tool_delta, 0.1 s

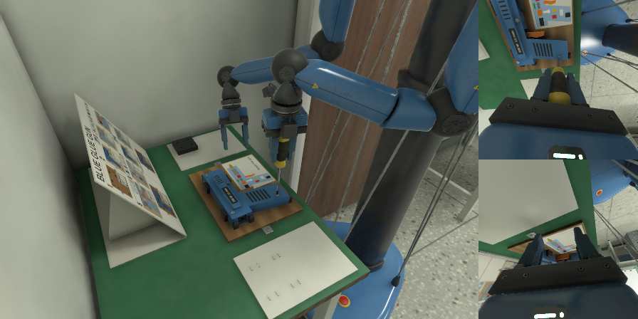R -17 605 842, 10 87 -49, 98 0 19, 60. L 99 464 602, 0 100 0, 98 0 18, 30. Base. Camera 1432, -1 62 78, 100 1 0

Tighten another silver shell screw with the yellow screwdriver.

L500501507501500509470 B500500500
